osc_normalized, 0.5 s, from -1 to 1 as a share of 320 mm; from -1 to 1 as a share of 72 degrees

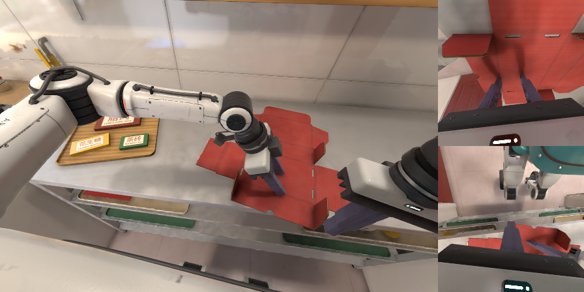R 276 -188 80, -7 12 -99, 16 98 11, 0. L 396 -106 19, 0 -54 -84, 100 -1 0, 52. Base. Head 12 50. Camera 144 17 435, 63 13 -77, 20 -98 0

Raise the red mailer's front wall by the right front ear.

[-0.018, 0.003, -0.064, -0.003, 0.119, 0.010, 1.00, 0.000, 0.000, 0.000, 0.000, 0.000, 0.000, 0.19, 0.000, 0.000, 0.000, 0.000, 0.000]
